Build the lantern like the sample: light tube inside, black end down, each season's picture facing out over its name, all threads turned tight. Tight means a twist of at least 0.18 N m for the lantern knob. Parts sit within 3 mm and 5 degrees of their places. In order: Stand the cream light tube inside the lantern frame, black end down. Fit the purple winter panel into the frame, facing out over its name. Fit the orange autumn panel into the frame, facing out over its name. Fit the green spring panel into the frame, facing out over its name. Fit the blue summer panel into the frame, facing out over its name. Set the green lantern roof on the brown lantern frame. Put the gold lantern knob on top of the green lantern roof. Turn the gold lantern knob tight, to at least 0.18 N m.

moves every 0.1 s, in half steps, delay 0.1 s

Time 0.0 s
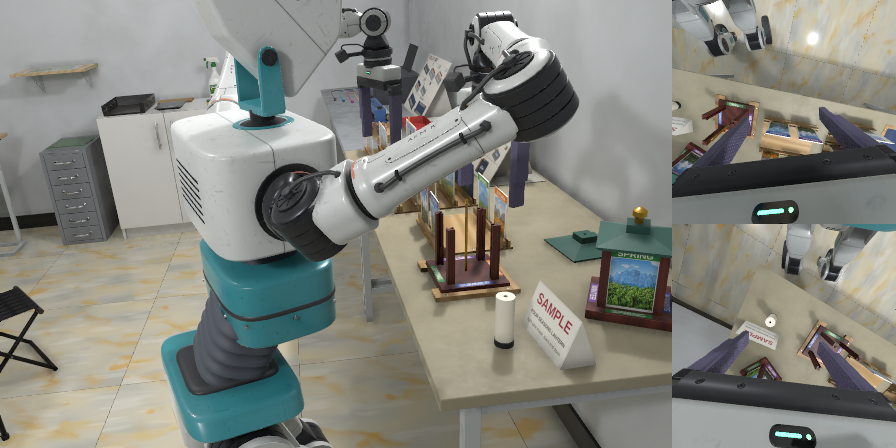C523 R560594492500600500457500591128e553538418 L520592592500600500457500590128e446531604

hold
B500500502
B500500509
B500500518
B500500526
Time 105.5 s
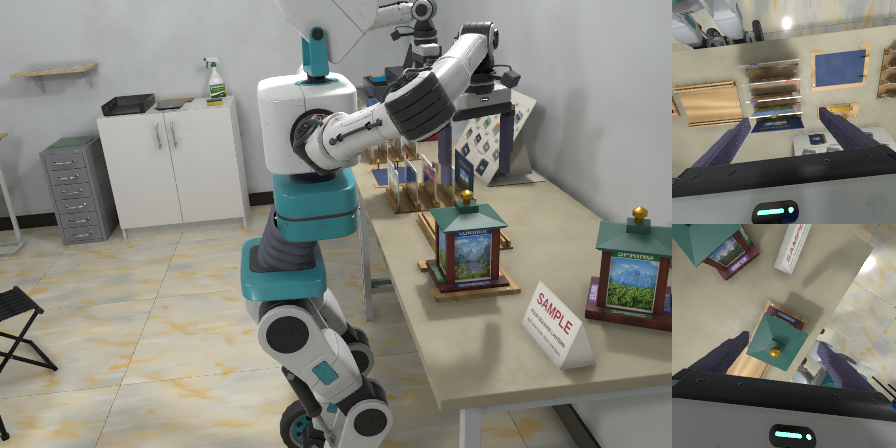C523 R564599532500600501410501456127e527550468 L560593691500600500487500599128e489537714

R509478420498460500500
R506484446498472500500
R504492472498486500500
hold
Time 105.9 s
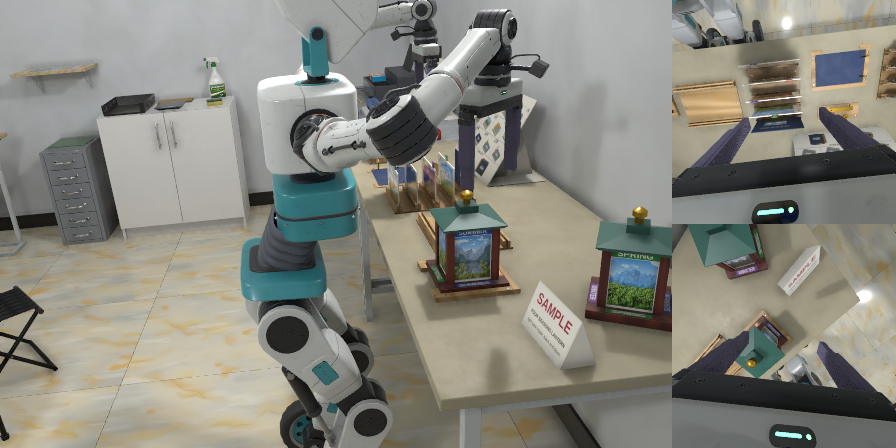C523 R566594514500600501428500431127e520556462 L560592691500600500487500599128e489537714

hold
R500500500
hold
hold
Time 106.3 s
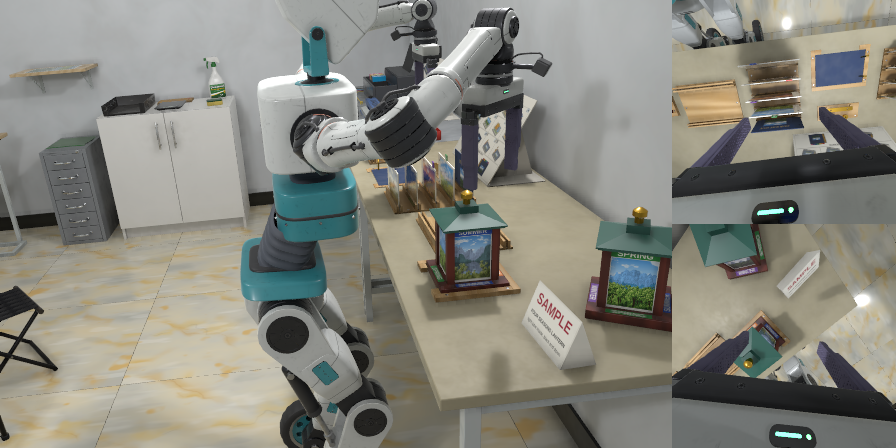C523 R566594513500600500429500430127e520556462 L560593691500600500487500599128e489537714

hold
hold
hold
hold
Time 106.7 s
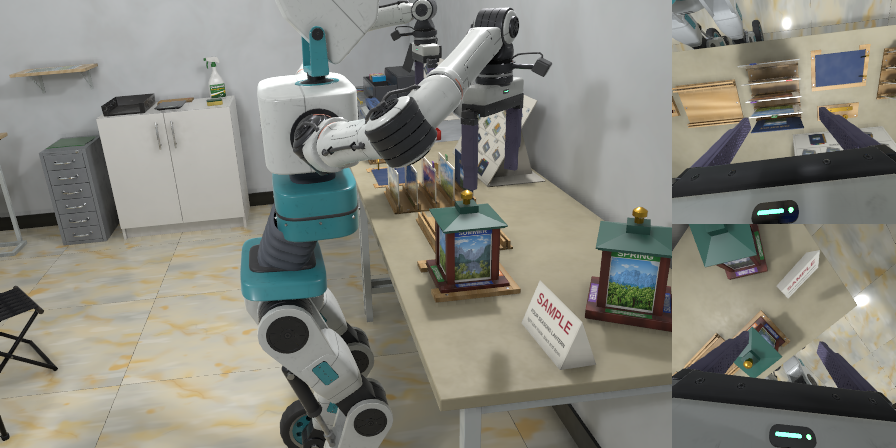C523 R566594513500600500429500430127e520556462 L560593691500600500487500599128e489537714

hold
hold
hold
hold
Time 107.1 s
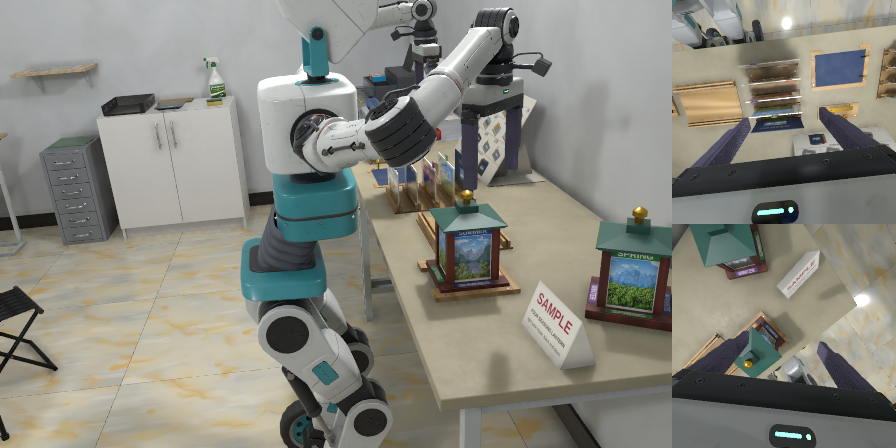C523 R566594513500600500429500430127e520556462 L560593691500600500487500599128e489537714

done
